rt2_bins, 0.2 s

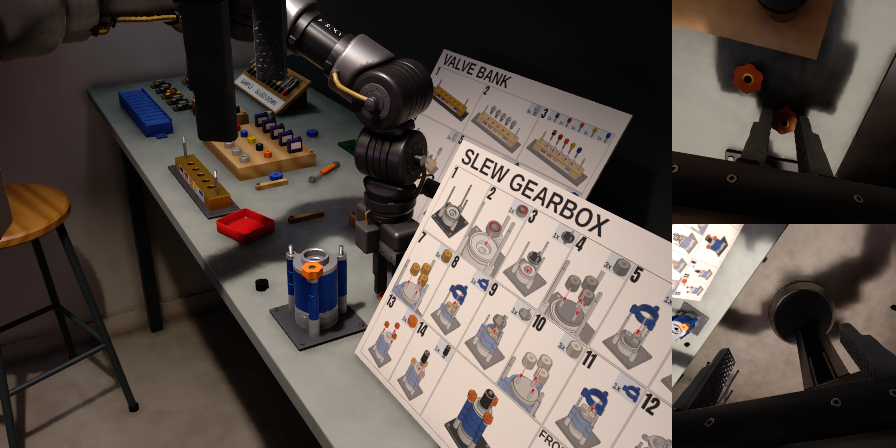R 367 -19 444, 0 0 -100, -25 -97 0, 110. L 526 400 20, 0 0 -100, 37 -93 0, 25. Camera 385 -447 567, 7 89 -46, 100 -9 -1

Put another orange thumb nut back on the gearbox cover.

0 128 128 128 128 128 128 0 128 128 133 128 128 141 254
